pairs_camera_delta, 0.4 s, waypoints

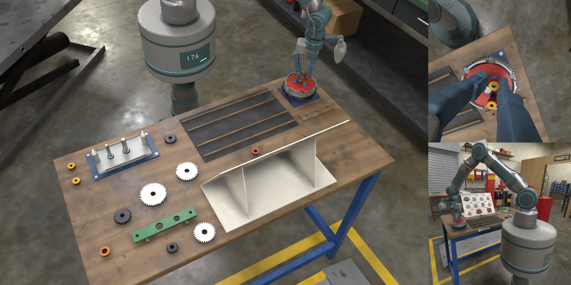R 368 -274 1523, 2 64 77, 97 17 -16, 23. Base. Camera 1084, -1 -64 -77

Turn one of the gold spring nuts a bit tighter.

position x=-2 y=+0 z=+0 rotation rx=+0.0 ry=+4.6 rz=+5.0 grip=-23
